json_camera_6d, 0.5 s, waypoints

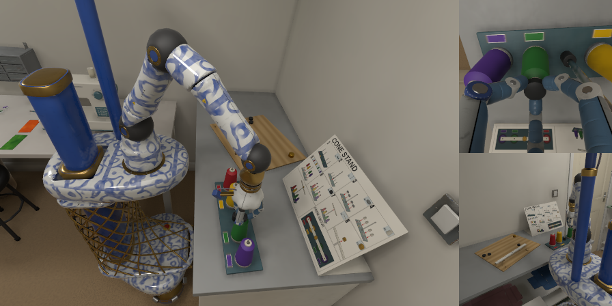R 44 201 715, -9 75 66, 41 -57 71, 22, tips 0 -19 146, 16 9 145, -17 10 146. Base. Camera 1603, 9 -75 -66
{"arm": {"position": [0.044, 0.201, 0.715], "rotation": [-0.908, -0.329, 0.258, 0.410, -0.573, 0.710], "gripper": 0.022, "thumb": [0.000, -0.019, 0.146], "index": [0.016, 0.009, 0.145], "middle": [-0.017, 0.010, 0.146]}, "base": [0.000, 0.000, 0.000]}

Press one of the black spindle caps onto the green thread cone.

{"arm": {"position": [0.043, 0.202, 0.716], "rotation": [-0.908, -0.332, 0.254, 0.408, -0.577, 0.708], "gripper": 0.032, "thumb": [0.000, -0.025, 0.146], "index": [0.020, 0.013, 0.145], "middle": [-0.022, 0.013, 0.146]}, "base": [0.000, 0.000, 0.000]}
